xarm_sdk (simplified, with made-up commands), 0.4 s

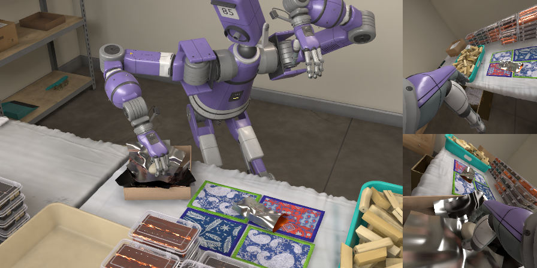R 344 -418 36, 0 0 -100, 95 31 0, 34, tips 15 19 124, 21 68 125, 4 70 125, -12 67 121. L 395 77 350, 0 0 -100, -100 0 0, 96, tips 15 12 123, 21 -106 124, 4 -106 125, -13 -107 122. Camera 1685 -754 1018, -80 29 -52, 35 94 -1
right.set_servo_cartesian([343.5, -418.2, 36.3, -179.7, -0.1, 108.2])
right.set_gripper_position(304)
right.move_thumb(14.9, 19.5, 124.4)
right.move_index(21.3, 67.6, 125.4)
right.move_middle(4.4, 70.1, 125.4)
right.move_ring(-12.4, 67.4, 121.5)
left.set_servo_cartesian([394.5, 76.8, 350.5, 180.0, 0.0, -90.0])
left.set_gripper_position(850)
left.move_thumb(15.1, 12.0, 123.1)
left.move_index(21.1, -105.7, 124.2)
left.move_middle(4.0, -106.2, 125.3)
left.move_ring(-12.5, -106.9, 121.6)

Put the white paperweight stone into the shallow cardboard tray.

right.set_servo_cartesian([343.8, -418.5, 22.7, -179.8, 0.1, 108.2])
right.set_gripper_position(175)
right.move_thumb(15.9, 34.5, 121.4)
right.move_index(20.3, 59.6, 123.4)
right.move_middle(4.7, 64.4, 123.7)
right.move_ring(-12.1, 65.3, 120.9)
left.set_servo_cartesian([394.5, 76.9, 350.4, 180.0, 0.0, -90.0])
